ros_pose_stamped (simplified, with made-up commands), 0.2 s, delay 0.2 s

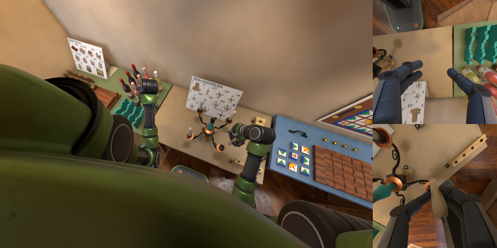R 398 -147 1125, -3 -6 -100, -58 -81 6, 12, tips 0 -14 145, 12 16 146, -12 15 147. L 404 403 1146, -1 -3 -100, 20 98 -4, 48, tips 0 33 146, 12 -32 147, -12 -32 146. Base. Camera 89 24 1828, 39 16 -91, 38 -92 0
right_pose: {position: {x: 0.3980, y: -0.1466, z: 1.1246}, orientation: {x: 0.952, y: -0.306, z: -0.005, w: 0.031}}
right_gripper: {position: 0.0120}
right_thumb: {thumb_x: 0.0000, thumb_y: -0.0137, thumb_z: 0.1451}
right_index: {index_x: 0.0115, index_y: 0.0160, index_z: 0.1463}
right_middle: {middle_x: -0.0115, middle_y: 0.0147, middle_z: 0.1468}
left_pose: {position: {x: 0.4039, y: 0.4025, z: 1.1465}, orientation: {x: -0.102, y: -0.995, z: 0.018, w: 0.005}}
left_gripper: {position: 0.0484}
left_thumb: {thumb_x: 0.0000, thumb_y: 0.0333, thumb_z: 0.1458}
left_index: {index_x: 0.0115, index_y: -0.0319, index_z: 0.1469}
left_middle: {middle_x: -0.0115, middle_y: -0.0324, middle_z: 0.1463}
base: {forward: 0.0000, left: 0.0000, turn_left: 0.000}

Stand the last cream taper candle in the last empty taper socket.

right_pose: {position: {x: 0.3602, y: -0.1035, z: 1.1241}, orientation: {x: 0.966, y: -0.257, z: -0.008, w: 0.029}}
right_gripper: {position: 0.0003}
right_thumb: {thumb_x: 0.0000, thumb_y: -0.0020, thumb_z: 0.1403}
right_index: {index_x: 0.0115, index_y: 0.0060, index_z: 0.1426}
right_middle: {middle_x: -0.0115, middle_y: 0.0041, middle_z: 0.1432}
left_pose: {position: {x: 0.4039, y: 0.4024, z: 1.1465}, orientation: {x: -0.102, y: -0.995, z: 0.018, w: 0.005}}
left_gripper: {position: 0.0488}
left_thumb: {thumb_x: 0.0000, thumb_y: 0.0335, thumb_z: 0.1453}
left_index: {index_x: 0.0115, index_y: -0.0320, index_z: 0.1469}
left_middle: {middle_x: -0.0115, middle_y: -0.0332, middle_z: 0.1462}
base: {forward: -0.0001, left: 0.0000, turn_left: 0.000}
